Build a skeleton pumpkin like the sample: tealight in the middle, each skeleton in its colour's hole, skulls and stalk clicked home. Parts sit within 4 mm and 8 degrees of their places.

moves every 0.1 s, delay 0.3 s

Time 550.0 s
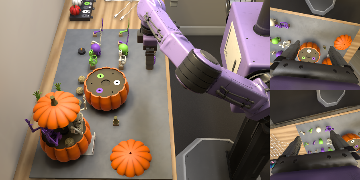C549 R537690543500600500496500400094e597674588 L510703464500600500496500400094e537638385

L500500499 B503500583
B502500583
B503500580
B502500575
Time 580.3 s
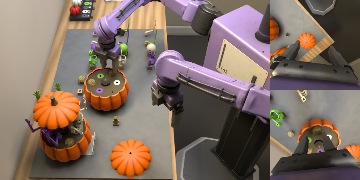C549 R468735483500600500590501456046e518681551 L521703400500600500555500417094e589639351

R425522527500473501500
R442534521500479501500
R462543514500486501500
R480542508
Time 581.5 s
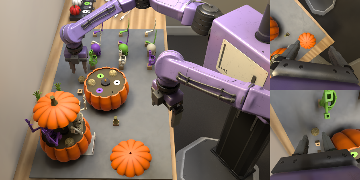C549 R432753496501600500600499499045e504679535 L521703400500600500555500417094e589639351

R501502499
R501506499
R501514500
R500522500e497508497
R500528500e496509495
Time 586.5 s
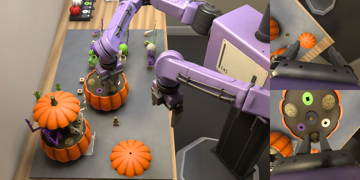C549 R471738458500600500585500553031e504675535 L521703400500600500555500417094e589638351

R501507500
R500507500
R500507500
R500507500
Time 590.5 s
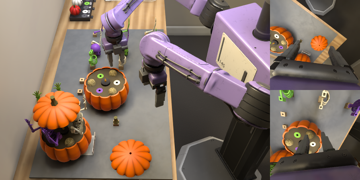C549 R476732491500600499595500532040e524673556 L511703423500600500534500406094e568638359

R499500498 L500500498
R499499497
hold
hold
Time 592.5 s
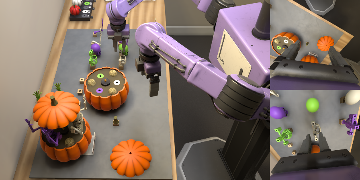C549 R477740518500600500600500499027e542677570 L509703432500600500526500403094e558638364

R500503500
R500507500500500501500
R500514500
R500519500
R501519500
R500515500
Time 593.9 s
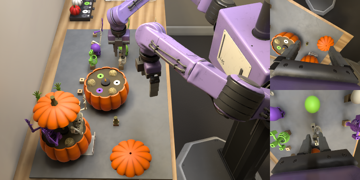C549 R477748518500600500600500499025e542678570 L509703432500600500526500403094e558638364

R500500500500500500496
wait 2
R500496500
R500489500
R500474500
R500460499
R500447498
R500441495
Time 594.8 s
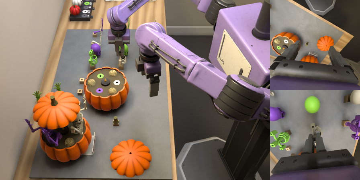C549 R477747518500600500600500499012e542678570 L509703432500600500526500403094e558638364

R500439484
R499442468500499499500e482482486
R498454445500498499500
R498468424500497500500
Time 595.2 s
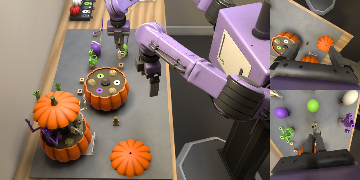C549 R477733518499600500600501499012e543675571 L509703432500600500526500403094e558638364

R498482410500497500500
R498492406e454476445
R498501415499498501500e460484447
R499507429499498501500e468493454
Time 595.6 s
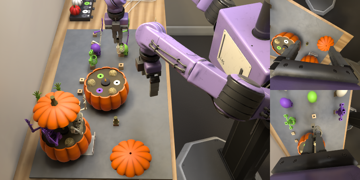C549 R477717504500600500600500501012e535669564 L509703432500600500526500403094e558639364

R500512453e479498468
R500514473
hold
R500507496
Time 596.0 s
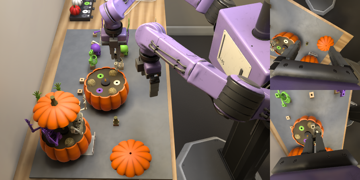C549 R476715480500600501600500503012e522662548 L509703432500600500526500403094e558638364

hold
hold
hold
hold
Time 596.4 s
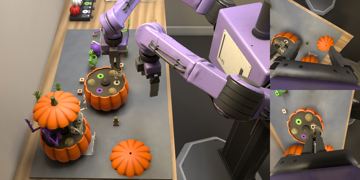C549 R476719471499600500600501504012e519662543 L509703432500600500526500403094e558638364

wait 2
R499501500
R499503500
R499505500
R500506500
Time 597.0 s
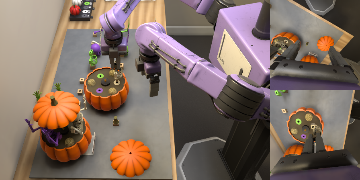C549 R476720470499600500600501504012e519663543 L509703432500600500526500403094e558638364

R500507500
R500507500
R500507500
R500507500
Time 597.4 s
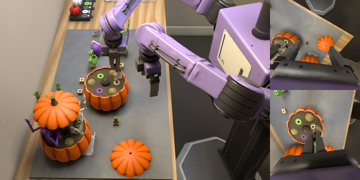C549 R476721470499600500600501504012e519663543 L509703432500600500526500403094e558638364

R500506500
R500506500
R500507500
R500507500
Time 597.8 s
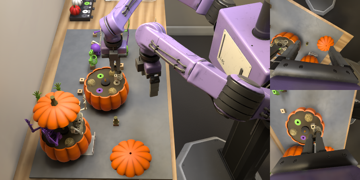C549 R476723471499600500600501504012e518664543 L509703432500600500526500403094e558638364

R500507500
R500507500
R500507500
hold
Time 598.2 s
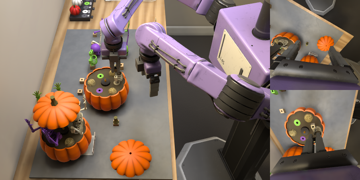C549 R476725470499600500600501504012e518665543 L509703432500600500526500403094e558638364

hold
R500500500
hold
hold
hold
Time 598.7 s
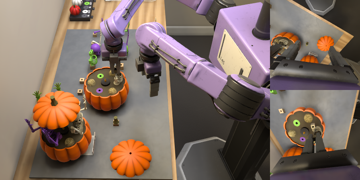C549 R476727471499600500600501504012e518665543 L509703432500600500526500403094e558638364

hold
hold
R500500500500500500512
hold
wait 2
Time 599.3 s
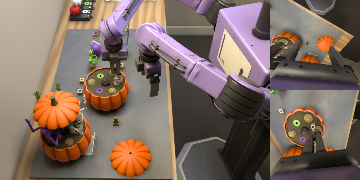C549 R476727471499600500600501504012e518665543 L509703432500600500526500403094e558638364

R501498499
R501495499
R500489500
R500480500
R499474502
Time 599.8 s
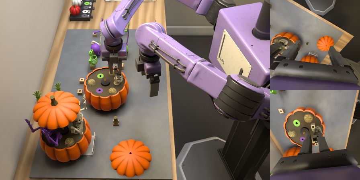C549 R476727470499600500600501504024e518665543 L509703432500600500526500403094e558638364

R497475505
R492481512500500500503
R483489525
R473496539500501499500e506508514
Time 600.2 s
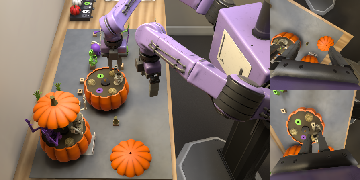C549 R476721471499600500600501504024e519663543 L509703432500600500526500403094e558638364

R464502552500502499500e507513517
R458510560
R455521565500502500500
R454532567500502500500
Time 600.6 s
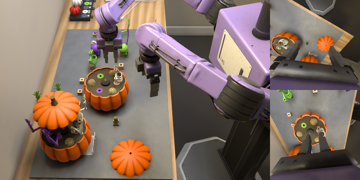C549 R470717478499600500600501503027e520662545 L509703432500600500526500403094e558638364

R454543567
R456548564501502500500e497526502
R461547557
R469540546
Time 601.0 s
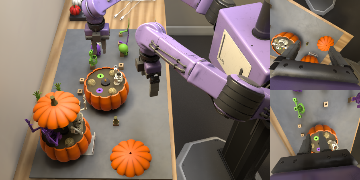C549 R456723498500600499600500501027e522667550 L509703432500600500526500403094e558638364

R480528531501501501500
R488516517
R495507507
hold
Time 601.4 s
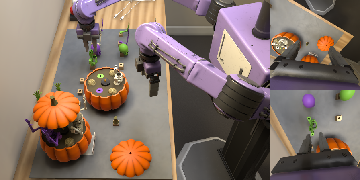C549 R444737515501600500600499500027e521674550 L508703432500600500526500403094e558638364

hold
hold
R500503500
R499507500
R500514500
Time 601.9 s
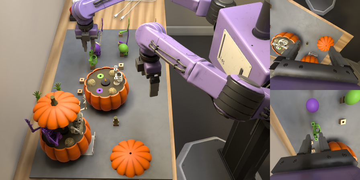C549 R442740518500600500600500499027e520676549 L509703432500600500526500403094e558638364

R500520500
R500520500
R500516500
R500509500
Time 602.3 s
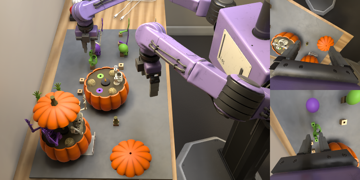C549 R442742518500600500600500499027e520676549 L509703432500600500526500403094e558638364

hold
hold
R500500500500500500481
hold
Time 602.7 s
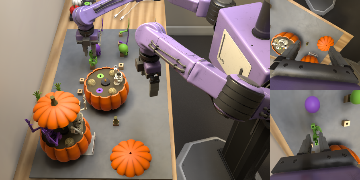C549 R442748518500600500600500499027e519678548 L509703432500600500526500403094e558638364

R500500500
hold
hold
hold
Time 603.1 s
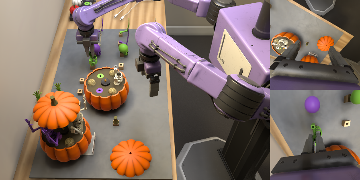C549 R442748518500600500600500499012e519678548 L509703432500600500526500403094e558638364

R500496500
R500490500
R500477500
R500463500
R500450499e505484503
R501444498500498500500e503482501
R503443494500492500500e504484501
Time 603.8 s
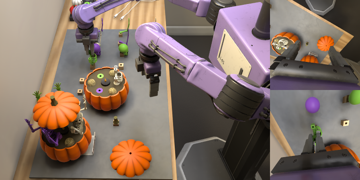C549 R442744519500600500600500499012e519677548 L508703432500600500526500403094e558638364

R505446490500484500500
R508458481500469500500
R510471473500457500500
R513485465500446500500
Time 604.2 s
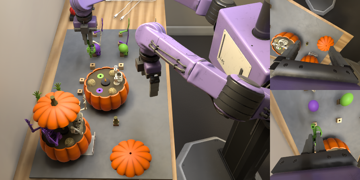C549 R443727518500600500600500503012e520672549 L509703432500600500526500403094e558638364

R515493462500440500500e495505495
R516498460500437500500
R516500460500436500500
R516500460500435500500
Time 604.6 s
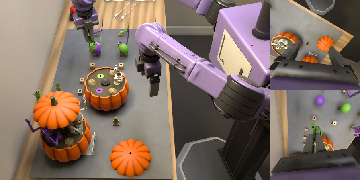C549 R446718510500600500588500547012e520669548 L509703432500600500526500403094e558638364

R516499460500435500500e493506490
R516500460500435500500e492509489
R516500461500437500500e492509488
R514500463500442500500e491509486
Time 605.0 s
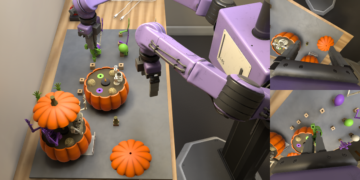C549 R451718497500600500538500593012e519671546 L509703432500600500526500403094e558638364

R512501468500449500500
R509503477500463500500
R506506486499476500500
R504506493
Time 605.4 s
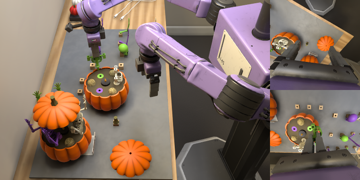C549 R455718486499600500479499598012e517673543 L509703432500600500526500403094e558639364

R502504497
R501502499500498500500
hold
R500500500
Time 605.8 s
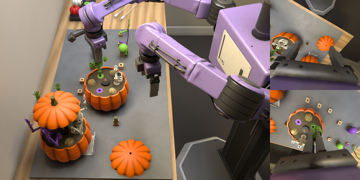C549 R457719480499600500448500585012e515675541 L509703432500600500526500403094e558639364

hold
hold
hold
R501501500
R501503500
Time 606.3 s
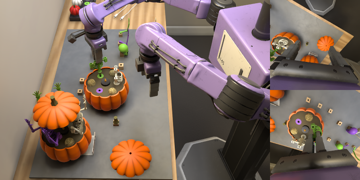C549 R457720480499600500446500584012e515675541 L509703432500600500526500403094e558639364

R501505500
R500506500
R500506500
R500507500
R500507500
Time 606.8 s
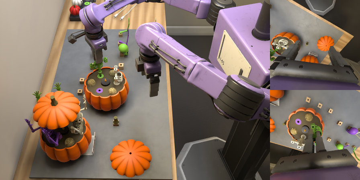C549 R458721480499600500446500584012e515676541 L509703432500600500526500403094e558639364

R500507500
R500506500
R500506500
R501507500
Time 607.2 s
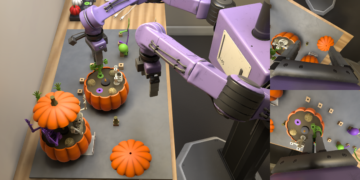C549 R457723480500600500446500584012e515676541 L509703432500600500526500403094e558639364

R501507500
R501507501
R500507500
R500506500
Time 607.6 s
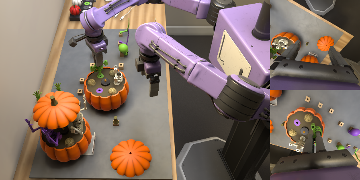C549 R457725480499600500446500584012e515677541 L509703432500600500526500403094e558639364

R500505500
hold
R500500500
hold
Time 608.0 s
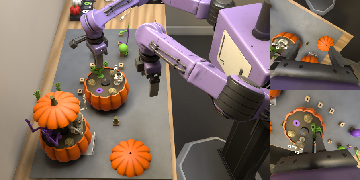C549 R458727480499600500446500584012e515678541 L509703432500600500526500403094e558639364

hold
hold
hold
hold
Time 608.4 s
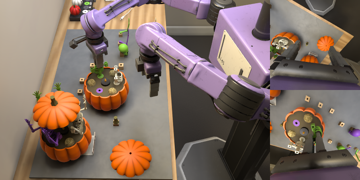C549 R457727480500600500446500584012e515678541 L509703432500600500526500403094e558639364

R500500500500500500512
hold
hold
R500498500
R501495500
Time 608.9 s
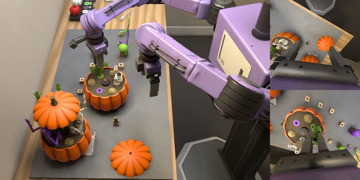C549 R457727480499600500446500584024e515678541 L509703432500600500526500403094e558639364

R500487500
R500478500
R502474501500501500500
R505475503500502500500
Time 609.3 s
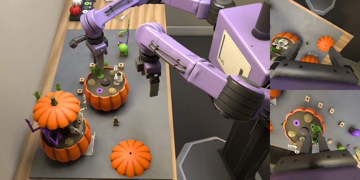C549 R458726480499600500446500584024e515678541 L509703432500600500526500403094e558639364

R514483509500504500500
R525490517500507500503
R539496527500511499500
R550499535500515499500e533502547
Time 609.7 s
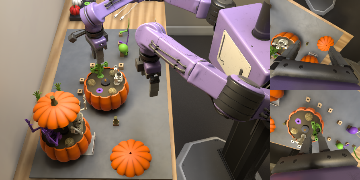C549 R458719481499600500448500585024e516674541 L509703432500600500526500403094e558639364

R559502540500518499500
R564506543500519499500
R566515544500520499500
R566526544500520499500
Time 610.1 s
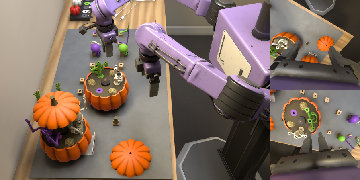C549 R470717489499600500458500591024e522673551 L508703432500600500526500403094e558639364

R565537544500519499500
R564546543500519499500
R560547539500517499500
R552543534501515499500
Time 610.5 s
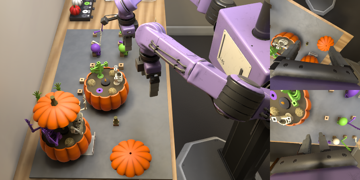C549 R490722503499600500478500598027e538676567 L509703432500600500526500403094e558638364

R539532525501511499500
R525521516501508499500
R513512508
R506506503
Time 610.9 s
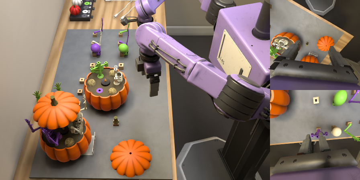C549 R507736515499600500496500600027e560682578 L509703432500600500526500403094e558638364

hold
hold
hold
R501503500
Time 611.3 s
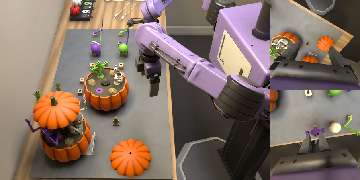C549 R512740518500600500501500600027e568683580 L509703432500600500526500403094e558638364

R501507500
R501514500
R500519500
R500519500
R500515500
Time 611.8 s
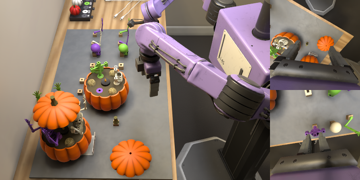C549 R513742518500600500501500600027e569684580 L509703432500600500526500403094e558638364

R500509500
hold
hold
R500500500500500500481
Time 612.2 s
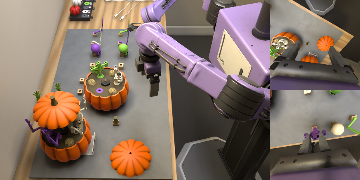C549 R513747518500600500501500600027e568684580 L509703432500600500526500403094e558638364

hold
hold
hold
hold
hold
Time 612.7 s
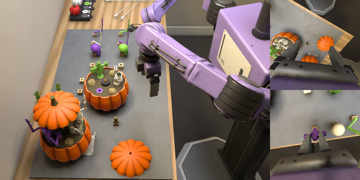C549 R512748518500600500501500600027e568684580 L509703432500600500526500403094e558638364

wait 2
R501497500
R501492500
R500480500
R500468500
R500457500
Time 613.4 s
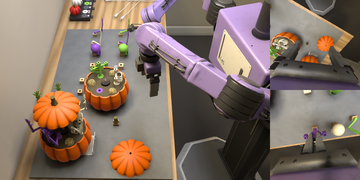C549 R512747518500600500501500600012e568684580 L509703432500600500526500403094e558638364

R500450499
R496446495500504500500
R491444490500509500500
R481444479500521499500
